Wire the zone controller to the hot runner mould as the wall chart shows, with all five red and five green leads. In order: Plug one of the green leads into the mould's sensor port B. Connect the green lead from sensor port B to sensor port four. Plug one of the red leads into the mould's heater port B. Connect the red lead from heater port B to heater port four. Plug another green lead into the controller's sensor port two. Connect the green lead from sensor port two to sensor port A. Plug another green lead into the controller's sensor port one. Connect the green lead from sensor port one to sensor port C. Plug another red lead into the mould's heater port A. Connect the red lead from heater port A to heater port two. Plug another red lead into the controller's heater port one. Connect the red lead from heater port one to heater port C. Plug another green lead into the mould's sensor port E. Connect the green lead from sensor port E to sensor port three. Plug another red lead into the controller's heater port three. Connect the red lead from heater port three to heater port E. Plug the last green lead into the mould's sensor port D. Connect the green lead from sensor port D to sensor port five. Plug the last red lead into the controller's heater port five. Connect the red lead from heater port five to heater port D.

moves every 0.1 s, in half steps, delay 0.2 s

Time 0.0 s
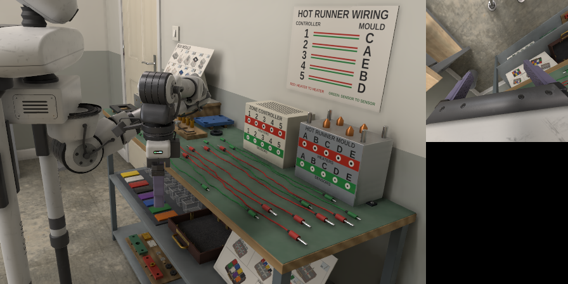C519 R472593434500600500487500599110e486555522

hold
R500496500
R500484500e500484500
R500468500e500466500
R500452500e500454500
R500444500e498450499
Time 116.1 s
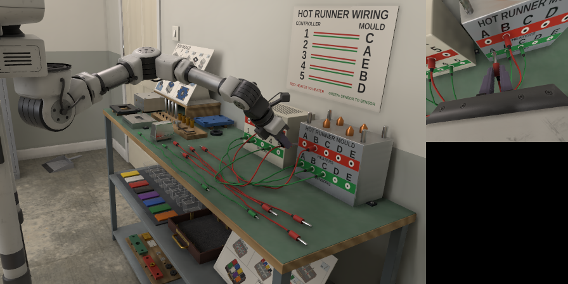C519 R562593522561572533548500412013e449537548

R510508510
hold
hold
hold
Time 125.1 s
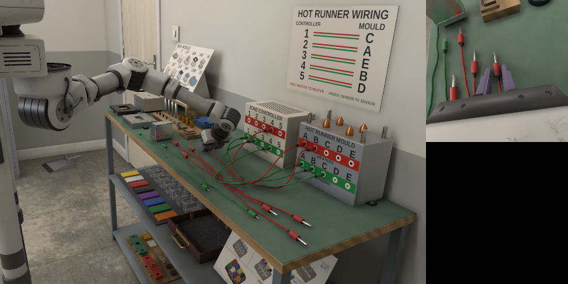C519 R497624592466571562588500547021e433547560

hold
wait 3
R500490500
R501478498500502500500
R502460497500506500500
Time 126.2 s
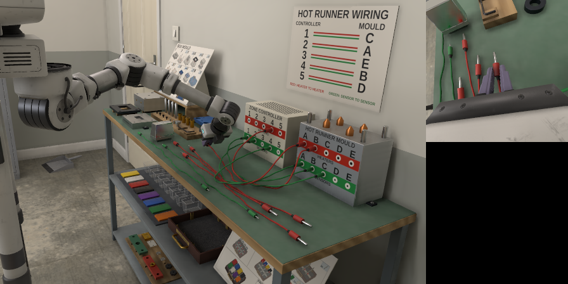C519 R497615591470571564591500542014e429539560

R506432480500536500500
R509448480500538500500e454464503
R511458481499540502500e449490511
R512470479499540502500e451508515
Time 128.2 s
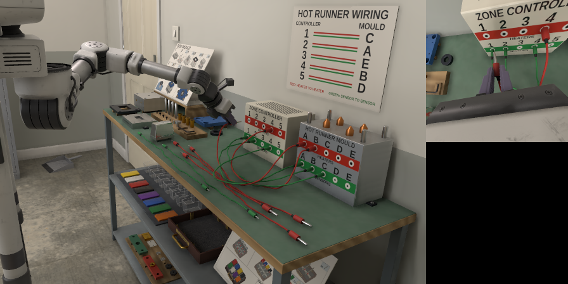C519 R524592579557571542560500420014e403536565

R529506511500508500500e520504499
R515500506
R505500503
hold
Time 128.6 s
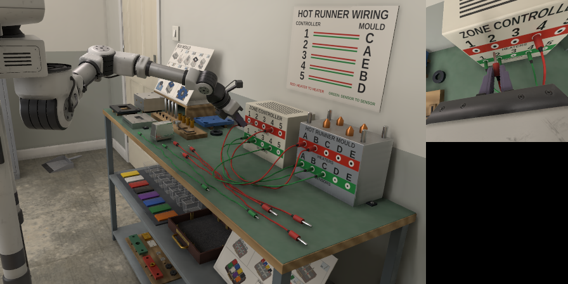C519 R532594581561571536551500414014e407538565

hold
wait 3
R506500499501502498500
R512500501
R514500505500502500500
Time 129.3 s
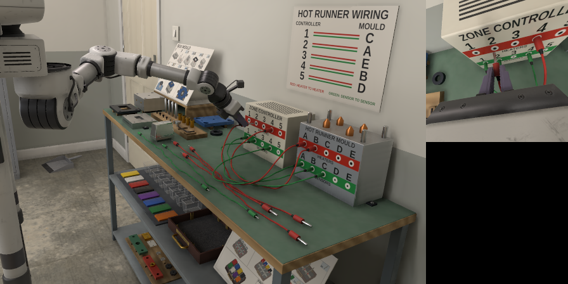C519 R533594581561571536551500414014e407538565

R513500506
R514500507
R518500510
R521500512
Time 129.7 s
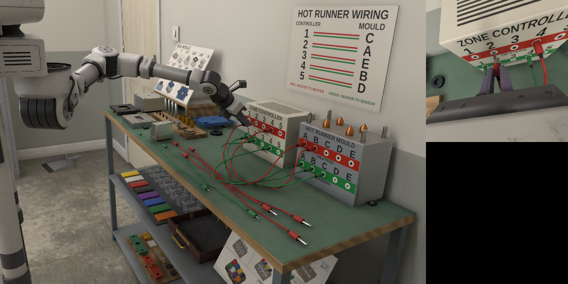C519 R536594583561571535550500413014e410539565

R523500513
R524500514
R524500514
R526498515
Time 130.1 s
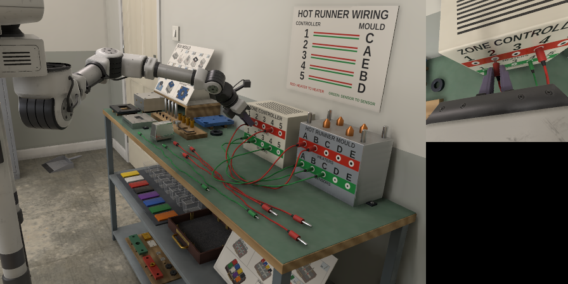C519 R539594584560572535550500413014e414540565

R526498515
hold
hold
R505498503
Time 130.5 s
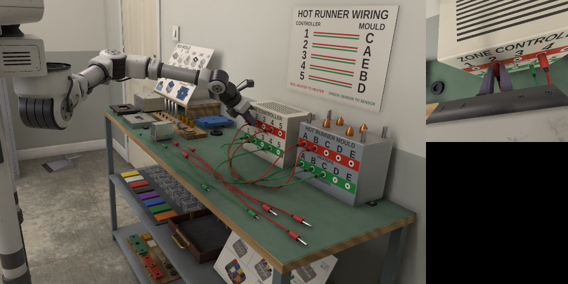C519 R541594586560572535550500413014e416541564

R497498498
R495498497
hold
hold
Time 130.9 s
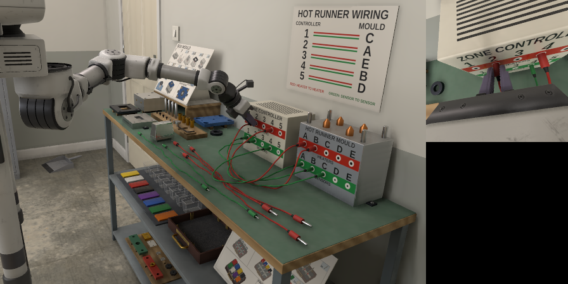C519 R541594586561571536550500413014e415541564

hold
hold
R497498498500500500510
R495498497500500500507
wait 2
R497496498
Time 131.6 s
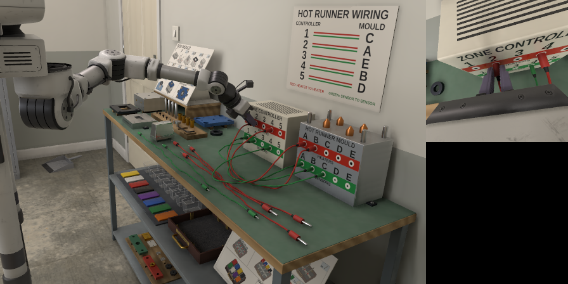C519 R541594586561571536550500413019e415541564

hold
hold
hold
hold
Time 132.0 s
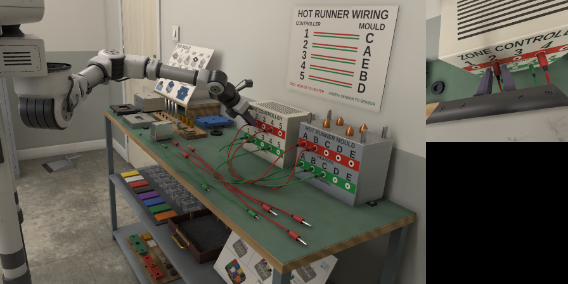C519 R541594585561571536550500413021e415540564

R495490497
R489478495500498500500
R474462489500492500500
R461454483500482500500
R453458480500472500500e478450490
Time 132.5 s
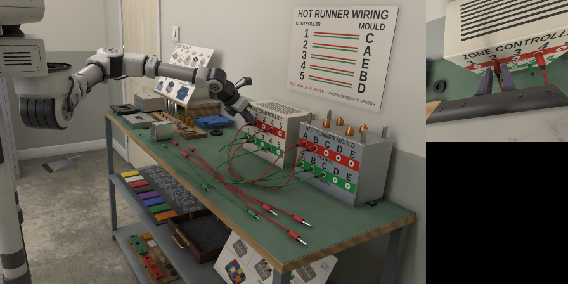C519 R538589584560571537552500415021e412538564

R450468480500466500500e486454488
R454478485500462500500e495478494
R458484490500460500500e502504501
R463492494500460500500e512506501
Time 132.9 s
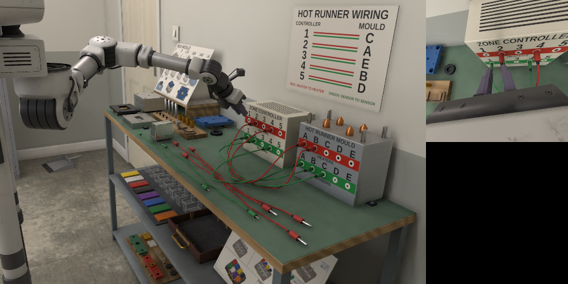C519 R528582580551570549570500428021e409530563

R466496496500462500500
R466498496500462500500
R466500496500460500500
R465502495500460500500
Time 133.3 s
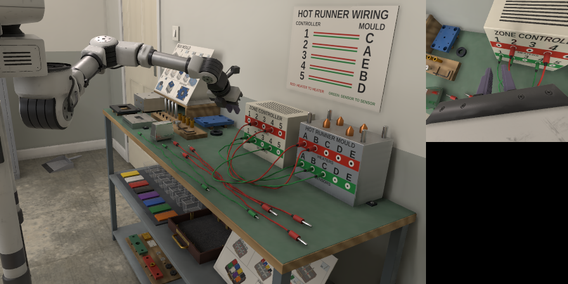C519 R521581579536570561587500450021e411529562

R462504495502460501500e522504496
R460504494502462501500e521510498
R459506493500462500500e519506496
R457508492500460500500
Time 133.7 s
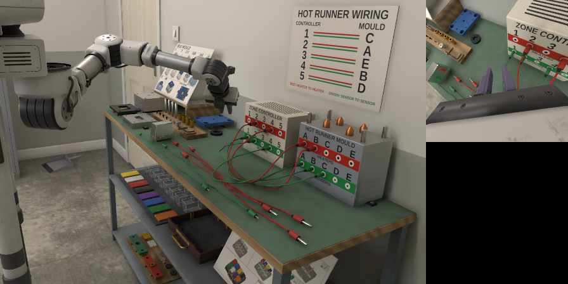C519 R513582579517570569597500476021e416530561

R455512491500460500500
R452520491500462500500
R451528493500462500500
R449540496499462502500
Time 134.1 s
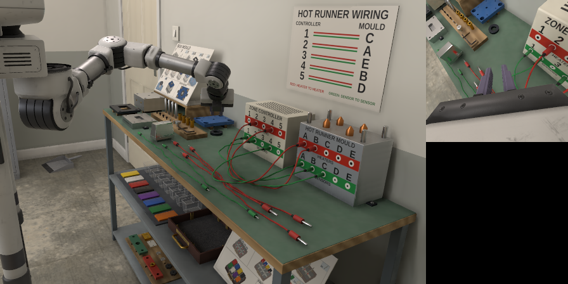C519 R503584577498570571600499504021e419530561

R448556501499462502500e509512501
R451576507500466500500e509510501
R458586512500472500500e507522505
R468586514500480500500e508528506
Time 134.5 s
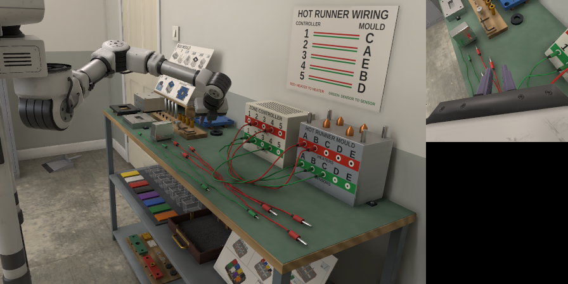C519 R493596577479571568595500530021e420533561

R480576515500488500500e507528505
R489556512500494500500
R494538508
R497520505
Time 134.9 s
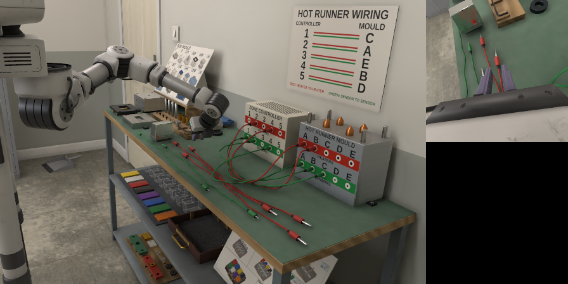C519 R488611580472570565592500540021e422539562

hold
hold
hold
hold
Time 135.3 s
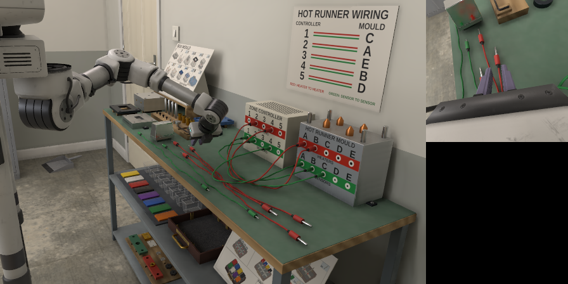C519 R488614581472571565592500540021e422540563

R497506508
R493512517
R488522528
R484528533
R486532531
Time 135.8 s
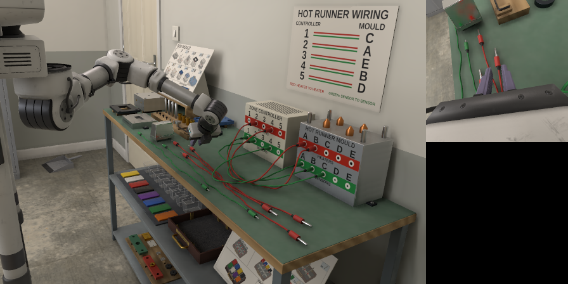C519 R486616584472571565592500540021e420542563

R489530526
R492524519
R496518509
R498512503
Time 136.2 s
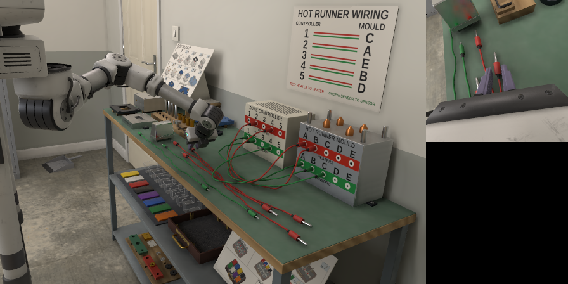C519 R484622590472571565592500540021e418545564

R499508502
hold
hold
R500500500500500500479
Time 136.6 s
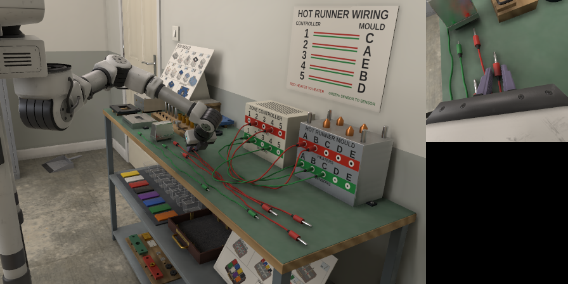C519 R484624590472571565592500540021e418546564

hold
hold
hold
hold
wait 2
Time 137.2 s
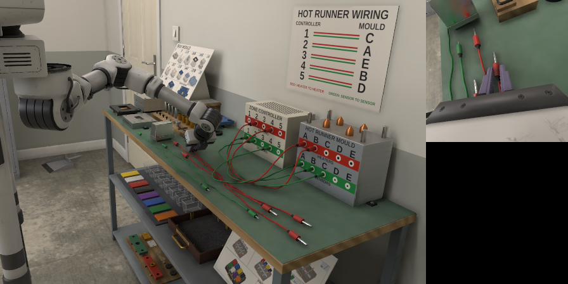C519 R484624590472571565592500540013e418546564

hold
R500492500
R501480498500502500500
R501462498500504500500
R504448498500508500500
R507430497500516500500
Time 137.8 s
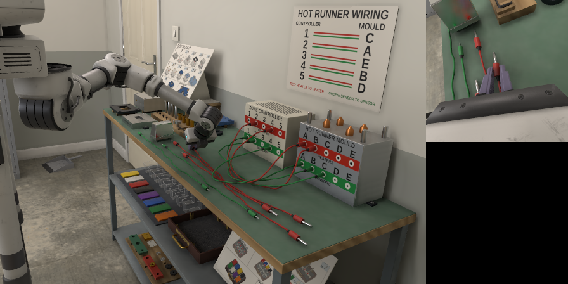C519 R484620590473571565592500539013e417543564

R512422494500526500500
R517422493500532500500
R519430494499534502500
R523444494499536502500e461478500
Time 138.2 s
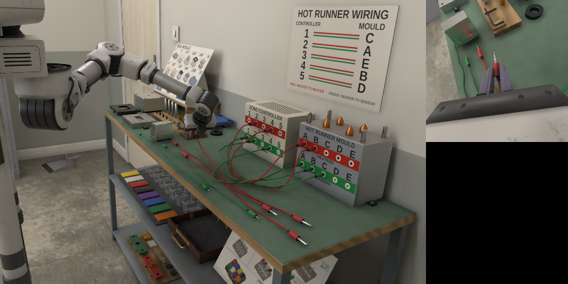C519 R486605589484570569597500523013e411533563

R528456495500538500500e459500506
R529470496500538500500e465504505
R533476498500538500500
R534480500500538500500
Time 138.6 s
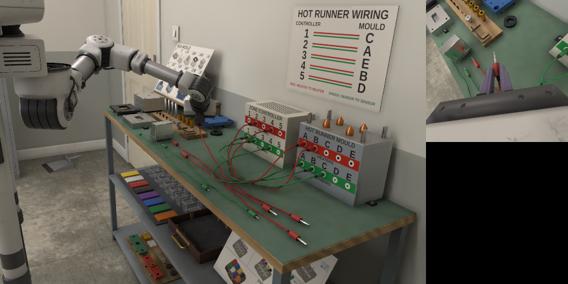C519 R491595587502571571600500496013e404530563

R534486499500538500500
R534492500500538500500
R536494501498538499500
R537496499498538499500
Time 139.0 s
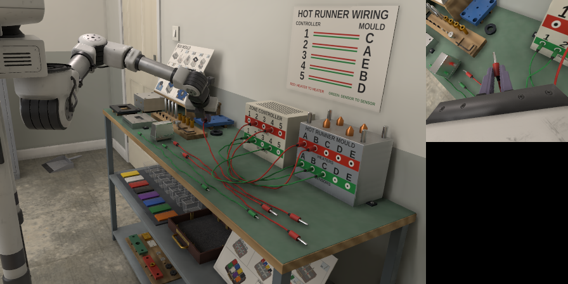C519 R498592587521570568595501469013e399529563

R538498502500538500500
R539500500500538500500
R540502501500538500500
R542504502500538500500
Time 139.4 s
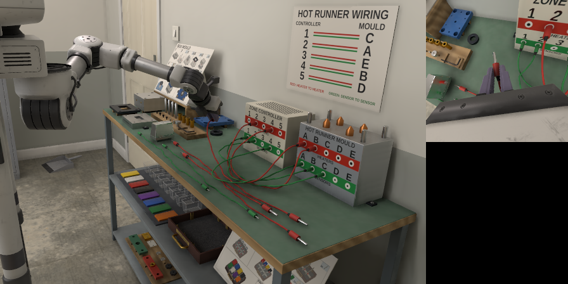C519 R506591587539571559583501445013e396531564

R544506504500538500500
R545506505498538499500
R548506509498536499500e509512504
R548508511500530500500
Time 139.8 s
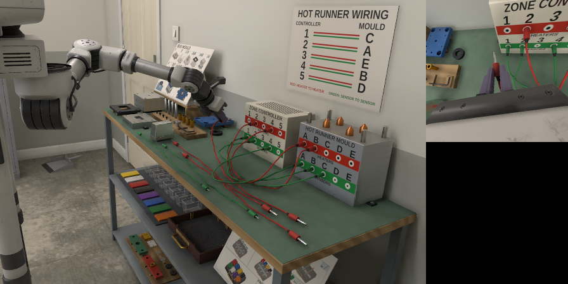C519 R516592588553571546565500424013e395534565

R547508513500524500500
R538508512500516500500
R526506511500508500500
R514504505
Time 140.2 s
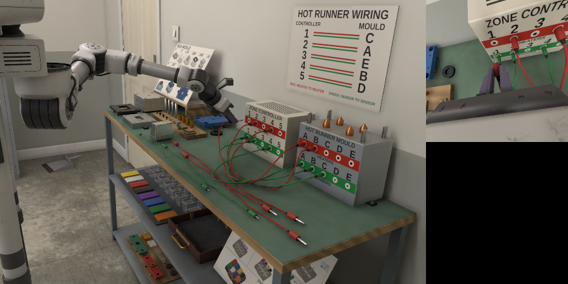C519 R525594590561571536551500414013e400537566

hold
hold
R499498502
hold
hold
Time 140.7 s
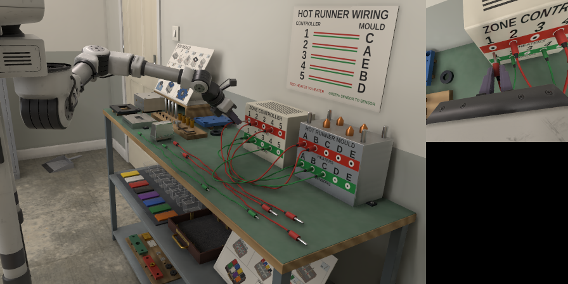C519 R527594591561571535550500413013e401538566

R500500500
hold
hold
hold
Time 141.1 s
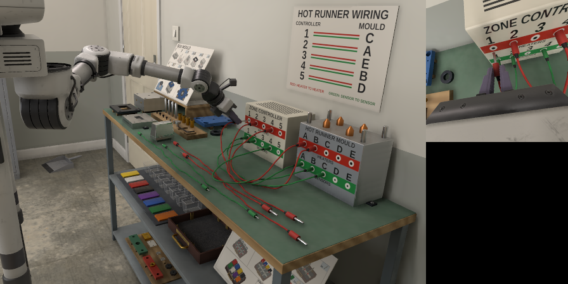C519 R527594591561571536550500413013e401538566

hold
R506500502500502500500
R511498505
R513498506
R513498506
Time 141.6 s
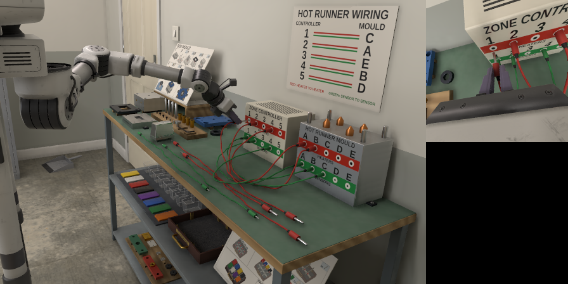C519 R527594591561571535550500413013e402538566

R516500509
R518500513
R521500512
R523500513
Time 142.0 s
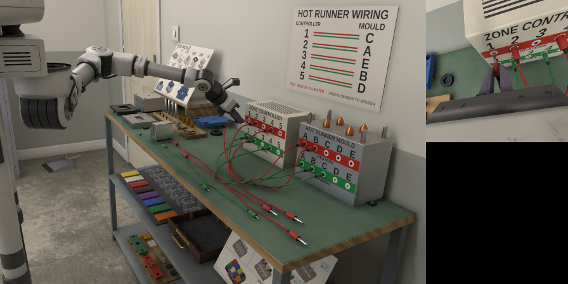C519 R530594593561571535549500413013e406539566

R524500514
R524500514
R526500515
R526500515
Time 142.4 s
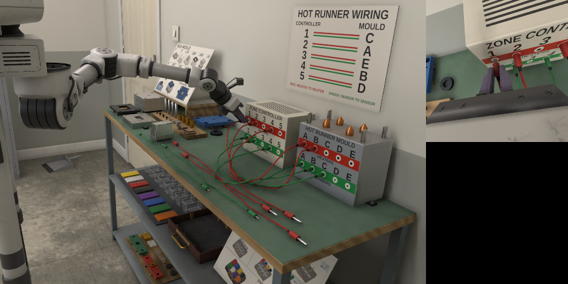C519 R533594595561572534549500413013e409540565

hold
hold
R505498503
R497498498
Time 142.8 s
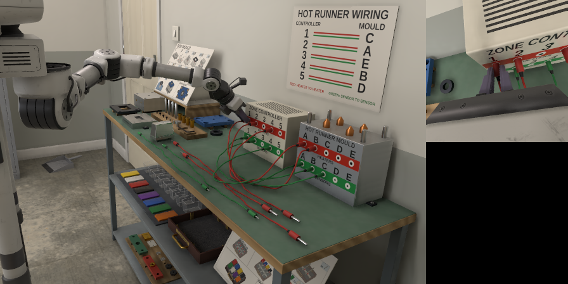C519 R536594596560572534549500413013e411541565

R495498497
hold
hold
hold
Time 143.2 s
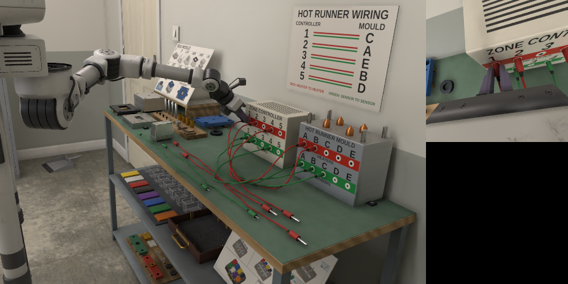C519 R536594596561571535549500413013e410541565

hold
R497498498500502500510
R497498498500500500508
hold
R497498498500500500500
hold
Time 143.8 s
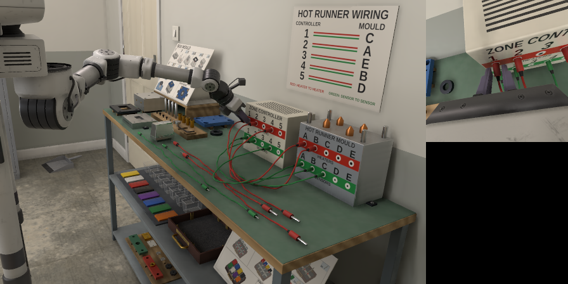C519 R535594596561571535549500413021e410540565

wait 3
R497490498
R491476492500502500500
R483462476500510500500
R476458457500518500500
